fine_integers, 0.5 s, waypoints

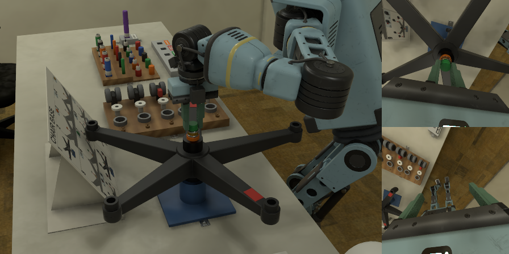R 401 -160 455, 0 0 -100, 0 -100 0, 110. L 195 519 207, 0 1 -100, -66 -75 0, 24. Base. Camera -319 1386 803, 44 -73 -52, -86 -51 0
40134,-15954,45482,-31414,-6,-31,11000,19540,51928,20667,-29330,11140,59,2383,0,0,0

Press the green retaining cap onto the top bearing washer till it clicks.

40182,-15876,45454,-31420,-5,-21,11000,19456,51960,19152,-29417,11171,174,1141,3,-30,0
